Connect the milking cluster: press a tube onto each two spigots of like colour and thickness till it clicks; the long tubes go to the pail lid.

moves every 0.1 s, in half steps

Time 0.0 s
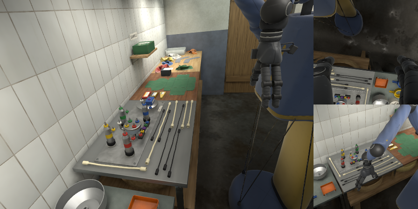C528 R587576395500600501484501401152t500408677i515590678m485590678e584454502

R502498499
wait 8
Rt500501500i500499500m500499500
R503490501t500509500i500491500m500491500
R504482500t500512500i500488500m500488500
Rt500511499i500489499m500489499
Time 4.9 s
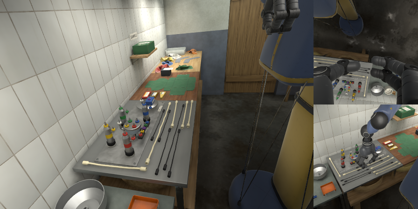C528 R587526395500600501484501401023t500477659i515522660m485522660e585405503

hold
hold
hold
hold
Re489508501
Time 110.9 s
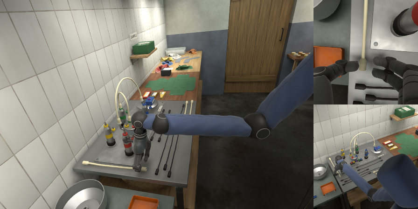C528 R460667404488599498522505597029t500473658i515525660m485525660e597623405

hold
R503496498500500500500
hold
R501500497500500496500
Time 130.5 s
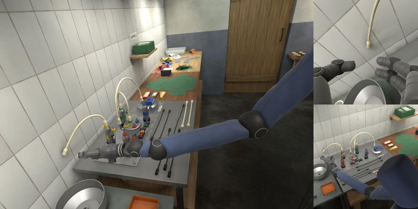C528 R399640401404521517527563573045t500466659i515533660m485533660e592619403

B503498500
B512491500
R500498500 B523483500
B531477500
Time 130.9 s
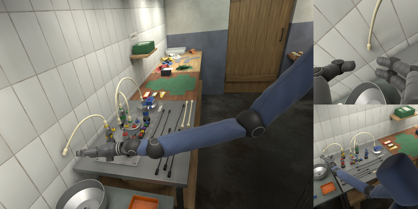C528 R394638403404520518526563573045t500466659i515533660m485533660e586618406

B535475500
B535475500
B529479499
B519486499
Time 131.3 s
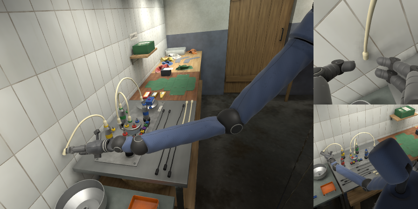C528 R377641412404521518527563573045t500466659i515533660m485533660e571619414

B508494500
hold
hold
hold
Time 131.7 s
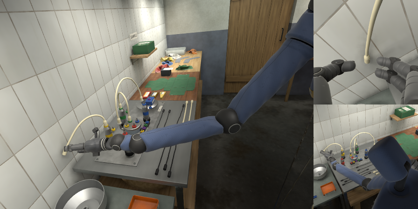C528 R377638412404520518526563573045t500466659i515533660m485533660e570620415

hold
R485506506505502501500t500503500i500495500m500495500
R474502508510504506500
R470502508514504508500t500504500i500495500m500495500
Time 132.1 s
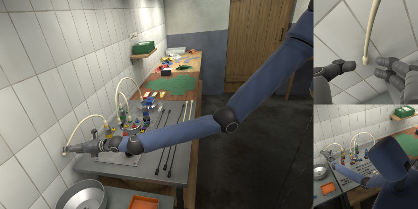C528 R373640414404518519527561575039t500468659i515530660m485529660e566616414

R472506507514504508500i500499500m500499500
R470506508513506506500t500507498i500496498m500496499
R470504508513506506500t500501499i500498499m500499499
R472502507t500505498i500494498m500495498
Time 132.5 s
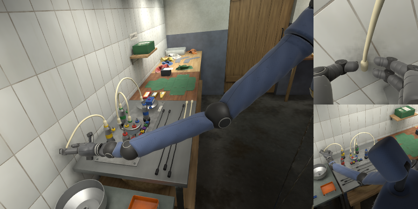C528 R366642416404510524526555580030t500473657i515526659m485526659e556606411

R476500507t500499501i500501501m500501501
R481496506
R488496502
hold
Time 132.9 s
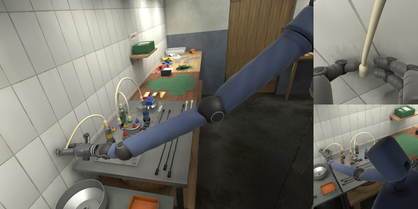C528 R361643418404509525526554580031t500472658i515526660m485526660e548597409

hold
hold
Rt500504500i500496500m500496500
R503494501t500505500i500495500m500495500
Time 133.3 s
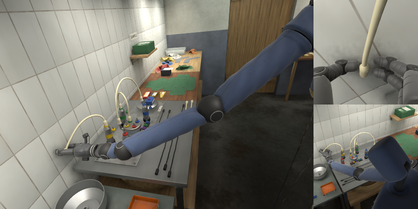C528 R361643418404510525526554580028t500474658i515525660m485525660e548597409

Ri500495500m500495500
Rt500503500i500495500m500495500
Ri500495500m500495500
Rt500502500i500495500m500495500
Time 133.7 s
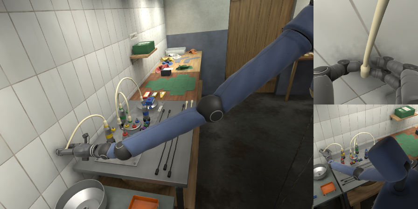C528 R360643418404510525526554580018t500478658i515519660m485519660e547597409

Rt500503500i500495500m500495500
Rt500498500i500495500m500501500
Rt500501500i500499500m500498499
Rt500507496i500496497m500493496
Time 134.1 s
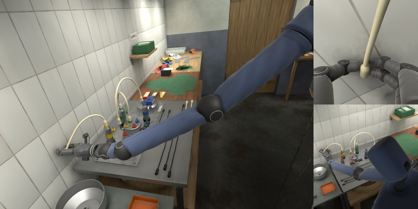C528 R360643418404510525526554580015t500478658i515514660m485518660e547597409

Rt500513494i500492495m500489494
Rt500513493i500491495m500488494
Rt500512494i500492496m500487494
Rt500510496i500494498m500488495
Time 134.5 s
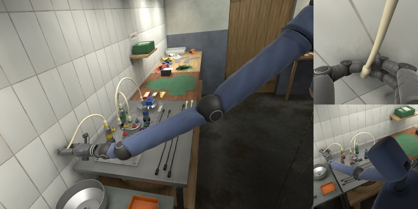C528 R360643418404510525526554580006t500484655i515509656m485516659e547596409

Rt500507498i500497500m500490497
R504494500
Rt500507497i500496499m500488496
Rt500508497
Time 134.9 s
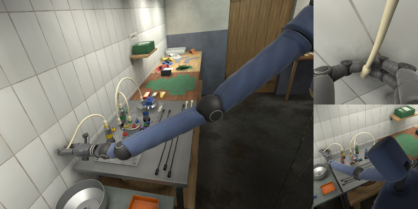C528 R360643418404510525526554580006t500484656i515509658m485516661e547596409

hold
hold
Rt500507497i500498498m500490495
Rt500499500i500506501m500498498
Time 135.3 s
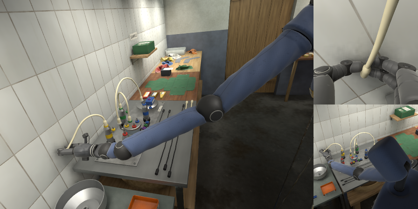C528 R360643418404510525526554580007t500484657i515509658m485516661e547596409

Rt500491503i500515502m500507499
Rt500488504i500516502m500510500
Rt500488503i500513501m500510499
Rt500490503m500506500
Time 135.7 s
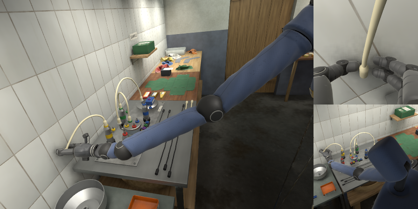C528 R361643418404510525526554580030t500474658i515526660m485526660e548597409

Rt500491502i500502500m500502500
Rt500493501
Rt500495501
hold
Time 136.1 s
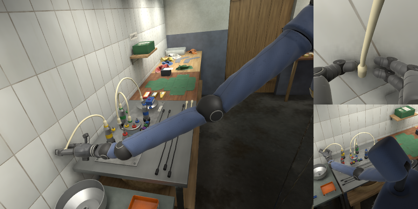C528 R360643418404510525526554580036t500469658i515527660m485527660e547597409

hold
R506492499t500499502
R508492498
R511492499t500500501
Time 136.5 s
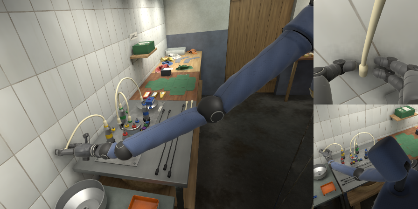C528 R361643418404510525526554580036t500468659i515527660m485527660e548598409

R516492496t500501501
R525494495t500503500
R532492491t500503499
R536490491
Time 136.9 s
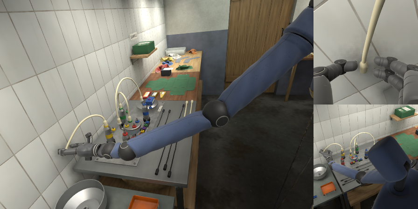C528 R365643417404510525526554580034t500471660i515527660m485527660e554605410

R529492490e517518509
hold
hold
hold
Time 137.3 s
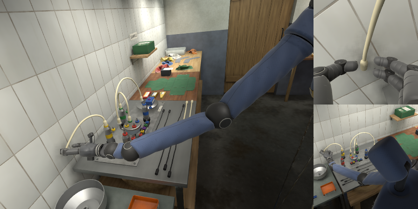C528 R368642416404510525526554580033t500471659i515527660m485527660e558608412

hold
R498494501502502503500
R492492502503504505500
R483492503
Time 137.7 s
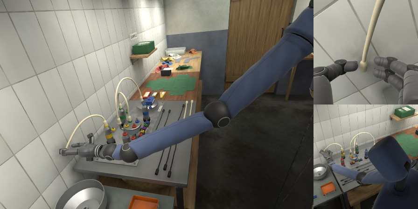C528 R366642416404507526526554580033t500471659i515527660m485527660e556606411

R477494504
R480496505
R486496503
R497494502
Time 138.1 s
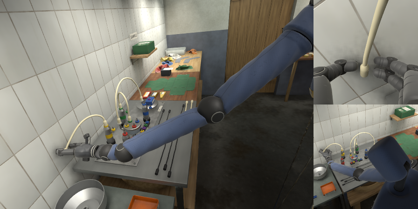C528 R361642417404507527526554580033t500471659i515527660m485527660e548598409

hold
Rt500504500i500496500m500496500
R504494500i500495500m500495500
Rt500504500i500495500m500495500
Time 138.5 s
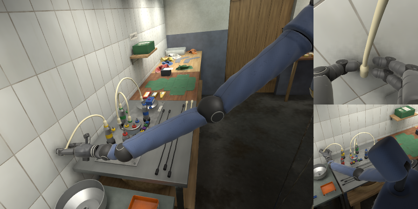C528 R362642418404507527526554580026t500475659i515523660m485524660e548597409

R502494499t500503500i500495500m500495500
Rt500503500i500495500m500495500
Rt500503500i500495500m500495500
Rt500504500i500495500m500495500
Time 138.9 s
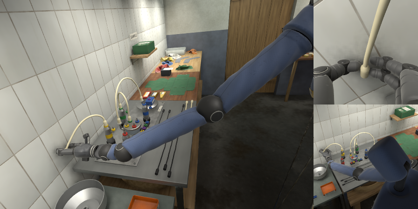C528 R361642417404507527526554580017t500478659i515517660m485518660e548596408

Rt500504500i500495500m500495500
Rt500501498i500499499m500498499
Rt500506495i500496497m500494496
Rt500511493i500492495m500490494
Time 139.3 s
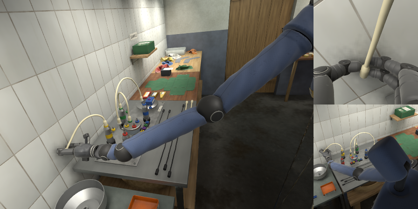C528 R361642418404507527526554580012t500481657i515513658m485516660e548597408

Rt500512493i500491495m500489493
Rt500513494i500491496m500487494
Ri500492497
hold
Rt500512494m500487494
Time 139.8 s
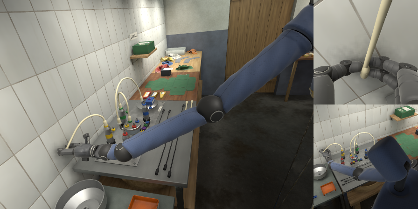C528 R361642418404507527526554580008t500483657i515510657m485516659e548597408

Rt500513494i500492497
Rm500486494
hold
hold
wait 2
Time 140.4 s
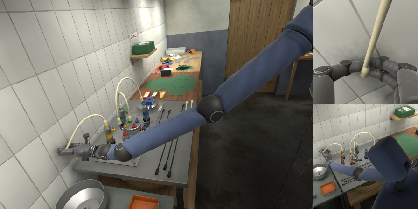C528 R361642418404507527526554580008t500483657i515510657m485516660e548597408

R507492501
hold
R507494501
hold
hold
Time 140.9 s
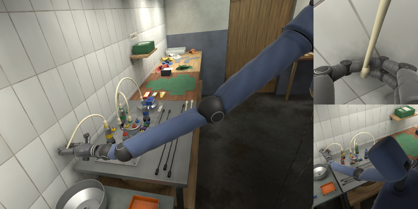C528 R362642418404508527526554580008t500483657i515510657m485516660e548598409

Rt500513493
Rt500508496i500497499m500492496
Rt500497499i500508501m500503498
Rt500490502i500516503m500510500
Rt500489502i500516502m500511500
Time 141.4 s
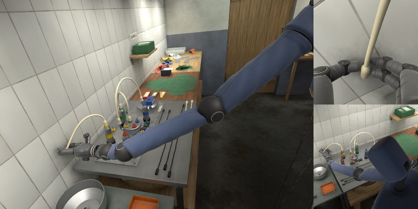C528 R362642418404508527526554580017t500479658i515517659m485519659e548598409

Rt500491501i500510501m500509501
Rt500497500m500504500
Rm500501500
hold
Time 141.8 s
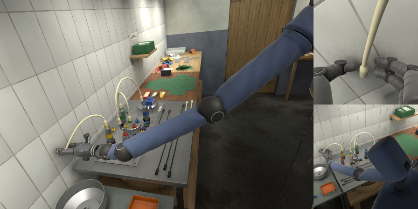C528 R362642418404507527526554580034t500471659i515527660m485528660e548598409

Rm500499500
hold
R506494499
R508494498
R512494498
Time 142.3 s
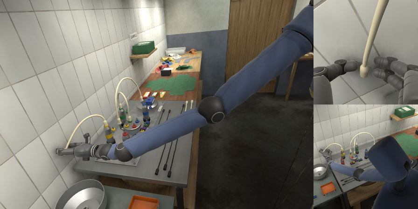C528 R362642417404508527526554580033t500471659i515527660m485527660e549598409

R514494497
R520494495
R528492493
R534492492
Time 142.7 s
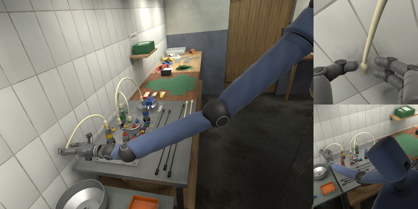C528 R366642417404508527527554580033t500471659i515527660m485527660e554604410

R532492491
R521494493
hold
R503496498
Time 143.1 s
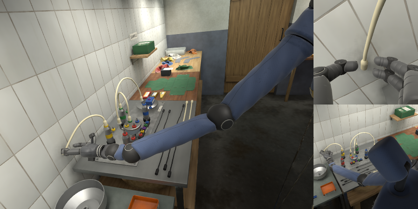C528 R370641416404508527526554580033t500471659i515527660m485527660e559610411

hold
R500494500501500502500
R492496502504502511500
R484498504506504519500
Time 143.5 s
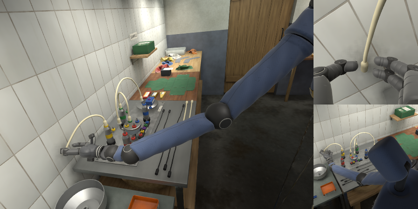C528 R368641416404502527524554581033t500471659i515527660m485527660e557607410

R479500503505504513500
R477494504503502505500
R481492504e435410482
R490492503e446422487
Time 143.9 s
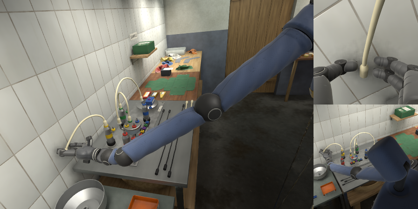C528 R362642418404497529523553582033t500471659i515527660m485527660e545592405

Re463444491
R506490499
hold
Rt500504500i500496500m500496500
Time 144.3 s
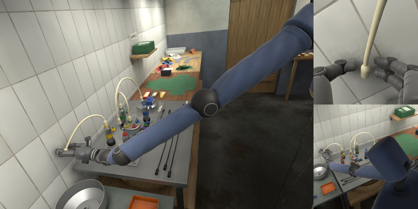C528 R361642417404497529523553582033t500472659i515527660m485527660e541586404

Rt500505500i500495500m500495500
R510490501i500495500m500495500e495492503
Rt500503500i500495500m500495500
Rt500503500i500495500m500495500
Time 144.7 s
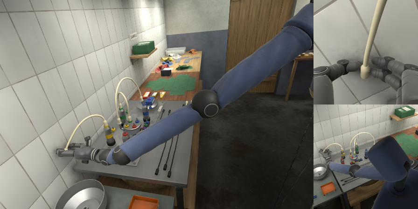C528 R361642417404497529523553581021t500477659i515521660m485520660e541587404

Rt500503500i500495500m500495500
Rt500503500i500495500m500495500
Rt500499500i500495500m500501500
Ri500495500m500501500
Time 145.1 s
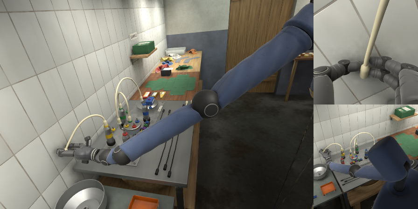C528 R361642417404497529523553582016t500478659i515516660m485518660e541587404

R510490501t500505497i500497498m500495498
Rt500512494i500494496m500489495
Rt500516491i500491494m500486493
Rt500514493m500487494
